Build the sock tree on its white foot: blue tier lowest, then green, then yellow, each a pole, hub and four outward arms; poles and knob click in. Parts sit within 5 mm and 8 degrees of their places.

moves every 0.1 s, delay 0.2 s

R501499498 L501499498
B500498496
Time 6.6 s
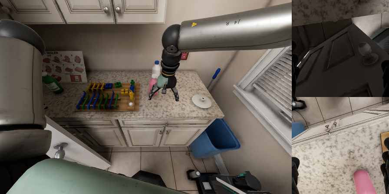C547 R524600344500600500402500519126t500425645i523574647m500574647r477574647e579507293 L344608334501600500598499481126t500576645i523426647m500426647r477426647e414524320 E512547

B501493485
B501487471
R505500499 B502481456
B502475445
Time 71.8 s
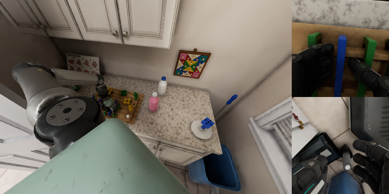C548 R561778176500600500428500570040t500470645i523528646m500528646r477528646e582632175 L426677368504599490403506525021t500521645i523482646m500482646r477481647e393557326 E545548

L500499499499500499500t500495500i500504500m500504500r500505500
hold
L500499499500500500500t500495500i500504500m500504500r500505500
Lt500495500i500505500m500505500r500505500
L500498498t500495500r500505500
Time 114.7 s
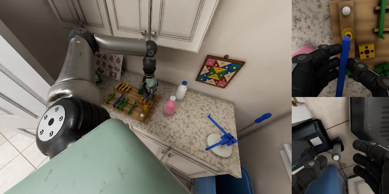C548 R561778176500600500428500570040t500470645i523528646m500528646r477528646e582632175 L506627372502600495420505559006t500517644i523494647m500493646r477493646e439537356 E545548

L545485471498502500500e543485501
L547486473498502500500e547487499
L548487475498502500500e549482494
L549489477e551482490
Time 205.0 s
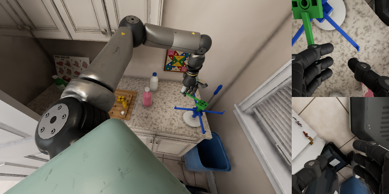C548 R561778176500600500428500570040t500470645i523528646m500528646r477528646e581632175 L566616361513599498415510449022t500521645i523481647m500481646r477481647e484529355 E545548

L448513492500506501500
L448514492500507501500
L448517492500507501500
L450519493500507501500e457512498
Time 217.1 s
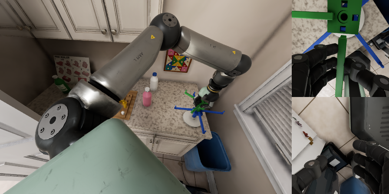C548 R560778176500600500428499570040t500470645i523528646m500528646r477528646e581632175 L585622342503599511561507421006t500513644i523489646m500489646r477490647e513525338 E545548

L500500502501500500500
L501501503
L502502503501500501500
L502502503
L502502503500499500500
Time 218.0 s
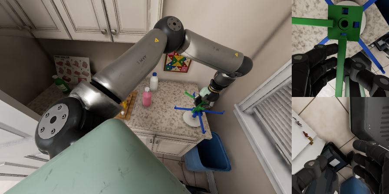C548 R560778176500600500428499570040t500470645i523528646m500528646r477528646e581632175 L588624345502599512561508421006t500513644i523489646m500489646r477490647e516526337 E545548

L499504500
L498505500
L498505500
L498505500
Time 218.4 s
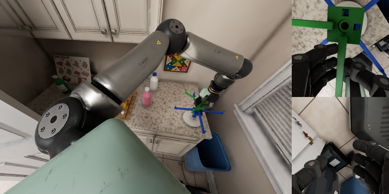C548 R560778176500600500428499570040t500470645i523528646m500528646r477528646e581632175 L588626345501599513561510422006t500513644i523489646m500489646r477490647e518528336 E545548

L498504500
L498504500500501500500
L498504500500502500500
L498505500500503499500
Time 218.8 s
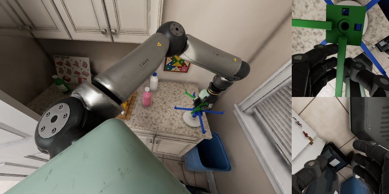C548 R560778176500600500428499570040t500470645i523528646m500528646r477528646e581632175 L588629345501599513561510422006t500513644i523489646m500489646r477490647e518529336 E545548

L498505501500503499500
L497504501500502500500
L497503501
L498502500500501500500
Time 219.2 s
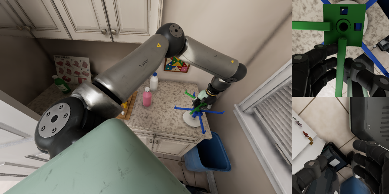C548 R560778176500600500428499570040t500470645i523528646m500528646r477528646e581632175 L588631345502599513558509419006t500513644i523489646m500489646r477490647e518530337 E545548

hold
L498499500500500500500
Lt500477488m500514494
hold
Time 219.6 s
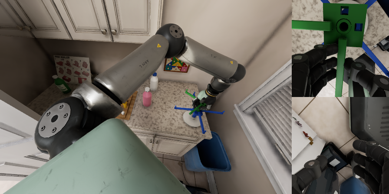C548 R561778176500600500428499570040t500470645i523528646m500528646r477528646e581632175 L588632346502599513557510419006t500513644i523489646m500489646r477490647e518531337 E545548

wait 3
Lt500488495i500507497m500507497r500508497
Lt500499500i500501500m500501500r500501500
Lt500501500i500499500m500499500r500499500
hold
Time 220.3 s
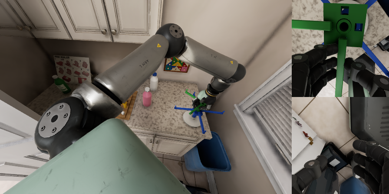C548 R560778176500600500428499570040t500470645i523528646m500528646r477528646e581632175 L588631346502599513558510419006t500513644i523489646m500489646r477490647e518531337 E545548

Lt500500499i500499500m500499500r500499500
Lt500501500i500499500m500499500
Lt500504500i500495500m500495500r500495500
Lt500507500i500492500m500494500r500492499
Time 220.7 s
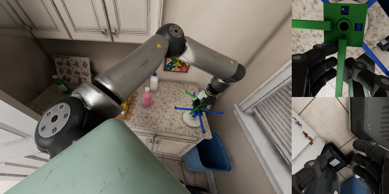C548 R560778176500600500428499570040t500470645i523528646m500528646r477528646e581632175 L588631346502599513558510419010t500516645i523487647m500488647r477488647e518531337 E545548

Lr500493499
Lt500503500i500497500
Lr500499500
Lt500499500m500499500
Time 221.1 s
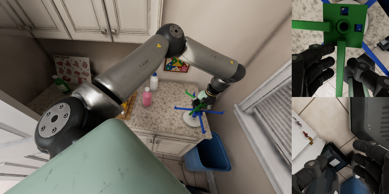C548 R560778176500600500428499570040t500470645i523528646m500528646r477528646e581632175 L588632346502599513558510419020t500521645i523481647m500483647r477482647e518531337 E545548

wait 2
L499492500
L498483500500499500500
L494474500500497499500
L488471501500493499500
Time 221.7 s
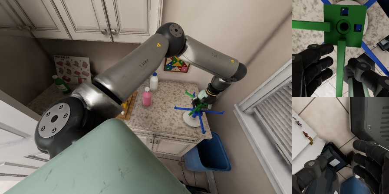C548 R560778176500600500428499570040t500470645i523528646m500528646r477528646e581632175 L588631346502599513558510419022t500521645i523481647m500481647r477481647e518530337 E545548

L479478503501487498500
L471489505501482496500
L463501507502477495500
L457511508503474493500
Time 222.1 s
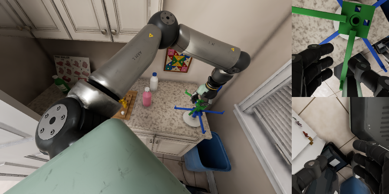C548 R560778176500600500428499570040t500470645i523528646m500528646r477528646e581632175 L582620347502599514569509428022t500521645i523481647m500481647r477481647e512524339 E545548

L454518507504472490500
L455521507504473488500
L456522506505474487500
L456522506505474486500
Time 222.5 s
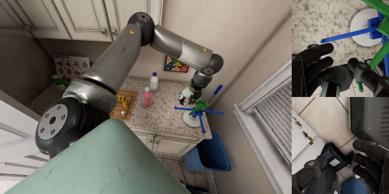C548 R561778176500600500428499570040t500470645i523528646m500528646r477528646e581632175 L564625350508597521592501461022t500521645i523481647m500481647r477481647e495526350 E545548

L457520506503475487500e462513513
L457519506501475490500
L459517506498474493500
L458517506496472494500
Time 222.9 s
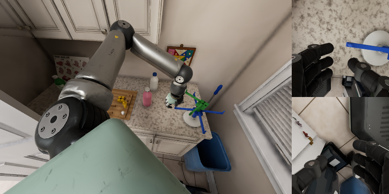C548 R561778176500600500428500570040t500470645i523528646m500528646r477528646e582632175 L546634353517594531599483498022t500521645i523481647m500481647r477481647e477532357 E545548

L459515506495472494500
L460513505495473495500
L458512505496472495500
L459511505497472495500e467509499
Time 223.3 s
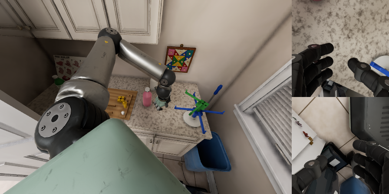C548 R561778176500600500428499570040t500470645i523528646m500528646r477528646e582632175 L528642356512594532589475539022t500521645i523481647m500481647r477481647e462539360 E545548

L459511506497471494500e465508497
L459509507497472494500
L457508507497472495500
L456507507497471495500
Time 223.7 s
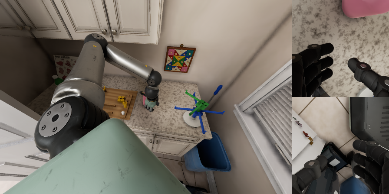C548 R561778176500600500428500570040t500470645i523528646m500528646r477528646e582632175 L513646358508595531565472570022t500521645i523481647m500481647r477481647e447543359 E545548

L457505508498471495500
L456504508499471495500
L455502509499472495500
L454502509499472495500
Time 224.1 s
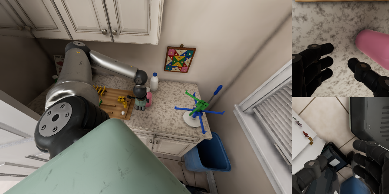C548 R561778176500600500428500570040t500470645i523528646m500528646r477528646e581632175 L492650362502596529521472594022t500521645i523481647m500481647r477481647e428549354 E545548

L452502509500472496500
L450503510500471496500
L448503510500471496500
L447503509500473496500e466509464
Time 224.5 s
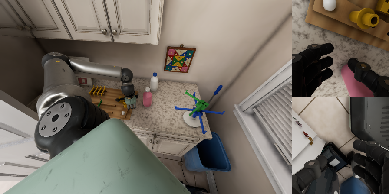C548 R561778176500600500428500570040t500470645i523528646m500528646r477528646e582632175 L471652367497596527478473594022t500521645i523481647m500481647r477481647e408555342 E545548

L446504508499474497500e470501467
L445504508497475497500e478496471
L446504508494476496500e481498473
L446506506491477495500e486496479
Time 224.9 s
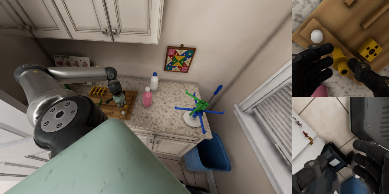C548 R561778176500600500428500570040t500470645i523528646m500528646r477528646e582632175 L448653371492597523440477577022t500521645i523481647m500481647r477481647e393559326 E545548

L446508505489478494500e492494487
L445510504488478494500e496496494
L446511502488478494500
L447511500490479495500e501495502
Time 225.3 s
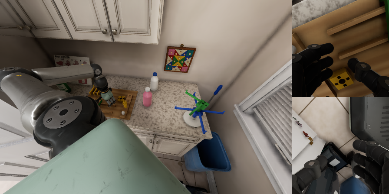C548 R561778176500600500428500570040t500470645i523528646m500528646r477528646e583632175 L424657374496600505416493554022t500521645i523481647m500481647r477481647e387557317 E545548

L449510500493480496500e501494504
L454509500495483498500e503498505
Re501500500 L465507499498487499500
L479504499500492500500
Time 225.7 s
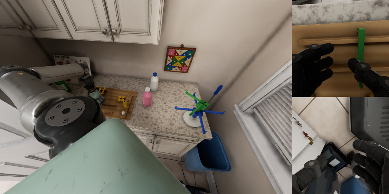C548 R561778176500600500428500570040t500470645i523528646m500528646r477528646e582631175 L401662375504600491403506525022t500521645i523481647m500481647r477481647e387555317 E545548

L490501499500496501500
hold
L500499499
hold
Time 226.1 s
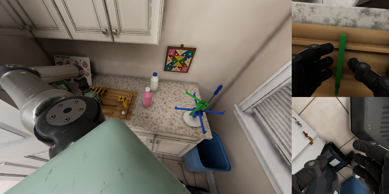C548 R562778176500600500428500570040t500470645i523528646m500528646r477528646e582632175 L393664375506599490401507515022t500521645i523481647m500481647r477481647e388555318 E545548

hold
hold
L502499498
L503499498
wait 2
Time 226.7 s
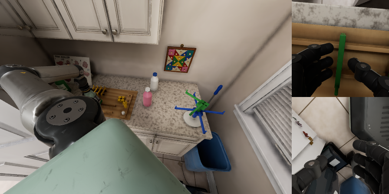C548 R561778176500600500428500570040t500470645i523528646m500528646r477528646e582632175 L393664375505599490401507515022t500521645i523481647m500481647r477481647e387555318 E545548

hold
L500502499
L500506500
L500512501501501500500e503505504
L500517501501502500500e504506507
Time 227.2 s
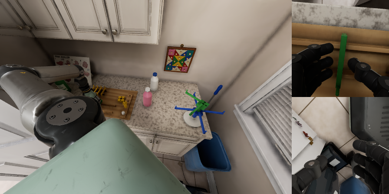C548 R562778176500600500428500570040t500470645i523528646m500528646r477528646e582632175 L394665375505599490401507515022t500521645i523481647m500481647r477481647e387555318 E545548

L500518501e506505508
L500516500500501500500
L500513500
L500508499
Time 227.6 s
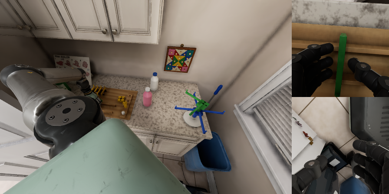C548 R562778176500600500428500570040t500470645i523528646m500528646r477528646e583632175 L393671375505599490402507517022t500521645i523481647m500481647r477481647e389557321 E545548

L500503498
L500500498
hold
hold
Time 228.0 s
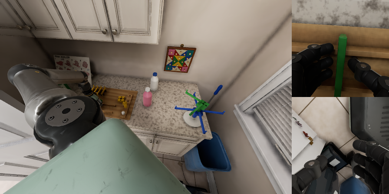C548 R561778176500600500428500570040t500470645i523528646m500528646r477528646e582632175 L393676376505599490402507517022t500521645i523481647m500481647r477481647e391557324 E545548

L501500499t500499500i500502500m500502500r500502500
Lt500495500i500505500m500505500r500505500
Li500505500m500505500
Lt500495500i500505500m500505500r500505500
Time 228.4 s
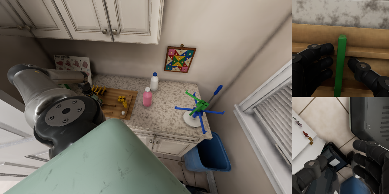C548 R561778176500600500428500570040t500470645i523528646m500528646r477528646e582632175 L393676376505599490402507517022t500521645i523481647m500481647r477481647e391557324 E545548

Lt500495500i500505500m500505500r500505500
Lt500495500i500505500m500505500r500505500
Lt500498500i500505500m500505500r500505500
Lt500496498i500502499m500503499r500502499
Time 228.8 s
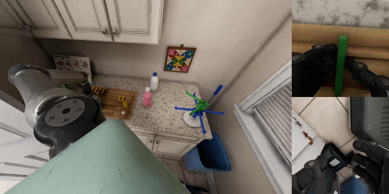C548 R561778176500600500428500570040t500470645i523528646m500528646r477528646e582632175 L394676376505599490402507517011t500516645i523487647m500487647r477487647e391557324 E545548

Lt500486494i500507497m500507497r500507497
Lt500477488i500511495m500511495r500511495
Lt500474486i500513494m500513494r500513494
Li500514494m500514494r500514494
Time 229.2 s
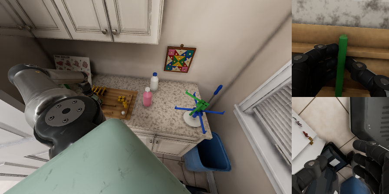C548 R561778176500600500428500570040t500470645i523528646m500528646r477528646e582632175 L394676376505599490402507517008t500515645i523489647m500489647r477489647e391557324 E545548

Lt500476487
hold
L500498499
L500492499
L501485498
L508479497500501500500
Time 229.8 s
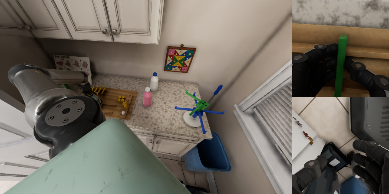C548 R561778176500600500428500570040t500470645i523528646m500528646r477528646e582632175 L394676376505599490402507517006t500513644i523489646m500489647r477489647e391557324 E545548

L516475495500502500500
L530473493501504500500
L541474491501506501500e494499489
L547475490501507501500e497497494
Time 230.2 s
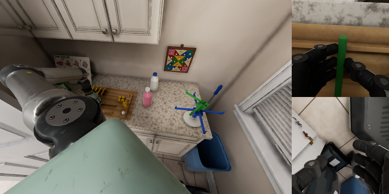C548 R562778176500600500428500570040t500470645i523528646m500528646r477528646e583632175 L397668375505599490402507519006t500513644i523489646m500489647r477489647e388556319 E545548

L548477489502507501500e499491499
L550480487502507501500e503487504
L550484485502506500500
L552488482501506500500
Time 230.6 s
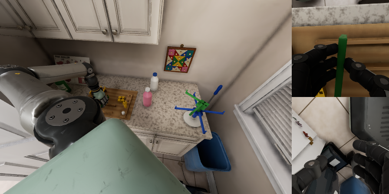C548 R561778176500600500428500570040t500470645i523528646m500528646r477528646e582632176 L416658371502600493404504529006t500513644i523489646m500489647r477489647e386554316 E545548

L551491480500506499500
L549496479500506499500
L549499477500506499500
L549501476500506499500
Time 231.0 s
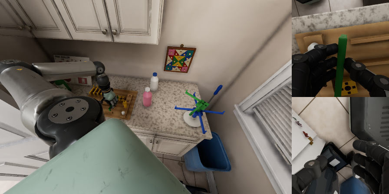C548 R561778176500600500428500570040t500470645i523528646m500528646r477528646e582632176 L435652365501600495407503536006t500513644i523489646m500489647r477489647e389552321 E545548

L549503475500506499500
L548505474500505499500
L547506473500505499500
L547506473500505499500
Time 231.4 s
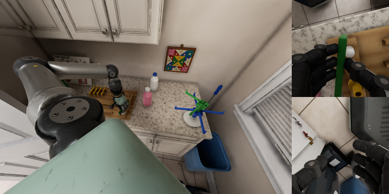C548 R561778176500600500428500570040t500470645i523528646m500528646r477528646e582632175 L459653354502600495411504546006t500513644i523489646m500489647r477489647e396554331 E545548

L547504474499505499500
L549499475499505498500e542508530
L550493478500505498500e547504528
L550486482500504499500e549502526
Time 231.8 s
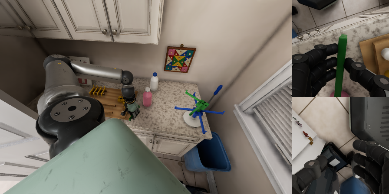C548 R561778176500600500428500570040t500470645i523528646m500528646r477528646e582632175 L480656343502600494415505552006t500513644i523489646m500489647r477489647e410558344 E545548

L549481484499504499500e552497523
L547477489499504499500e550486519
Re499500500 L546473492499503499500e551475515
L545470494499503500500e551467510
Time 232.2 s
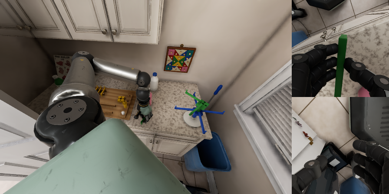C548 R561778176500600500428500570040t500470645i523528646m500528646r477528646e582632175 L499652335503600493418506557006t500513644i523489646m500489647r477489647e431559355 E545548

L543467495499503500500e549460504
L542465497498502500500e545454498
L541463500498502501500e541459495
L539463501e538468492
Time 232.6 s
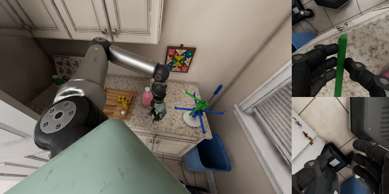C548 R561778176500600500428500570040t500470645i523528646m500528646r477528646e582632175 L521638332503600492422507562006t500513644i523489646m500489647r477489647e453544360 E545548

L540462500499501501500e536466489
L539463500499502501500e536469486
L539465501e534476486
L533475500500502500500e529481487
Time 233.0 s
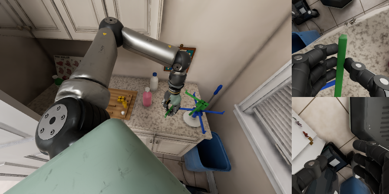C548 R561778176500600500428499570040t500470645i523528646m500528646r477528646e581632175 L538622333500599489423507563006t500513644i523489646m500489647r477489647e469528357 E545548

L526485500e525483487
L515498500e517492492
L506506500t500477488m500515493
hold
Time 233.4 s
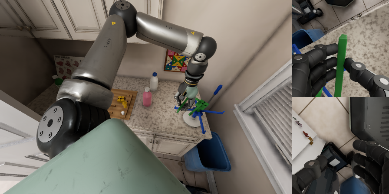C548 R561778176500600500428499570040t500470645i523528646m500528646r477528646e581632175 L552611333499599489425507565006t500513644i523489646m500489647r477489647e482518351 E545548

hold
L498500500
hold
hold
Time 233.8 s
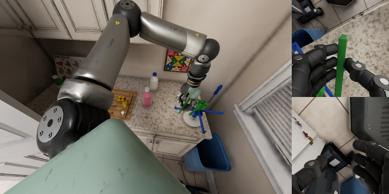C548 R561778176500600500428499570040t500470645i523528646m500528646r477528646e581632175 L555613333499599489425507565006t500513644i523489646m500489647r477489647e484519351 E545548

hold
hold
L498499500
hold
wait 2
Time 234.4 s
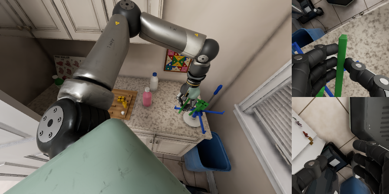C548 R561778176500600500428499570040t500470645i523528646m500528646r477528646e581632175 L555613333499599489425507565006t500513644i523489646m500489647r477489647e484519351 E545548

B503503497
B512510487
B524520473
L499502505 B534529462
B540534456
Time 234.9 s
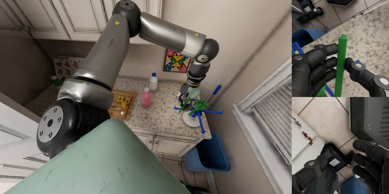C548 R561778177500600501428499570040t500470645i523528646m500528646r477528646e582632177 L555612334500599490425507565006t500513644i523489646m500489647r477489647e485519353 E545548

B540534456
B536530460
B528523468
B516512481
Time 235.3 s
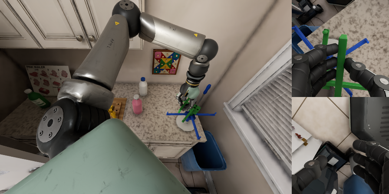C548 R561778176500600500428500570040t500470645i523528646m500528646r477528646e582632174 L555613334500599489424507565006t500513644i523489646m500489647r477489647e484519350 E545548

hold
hold
hold
L499500501
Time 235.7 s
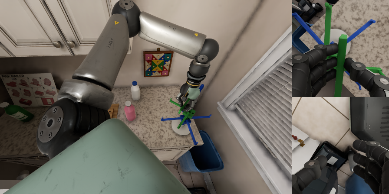C548 R560778174500600500428500570040t500470645i523528646m500528646r477528646e580632173 L554613332499599489425507565006t500513644i523489646m500489647r477489647e483518349 E545548

hold
hold
hold
hold
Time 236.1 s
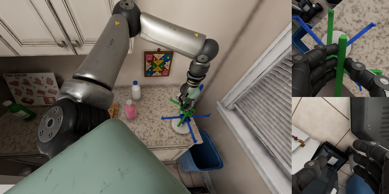C548 R561778177500600500428499570040t500470645i523528646m500528646r477528646e582632176 L555613334500599489425507565006t500513644i523489646m500489647r477489647e485519352 E545548

hold
hold
L500495500
L503492503
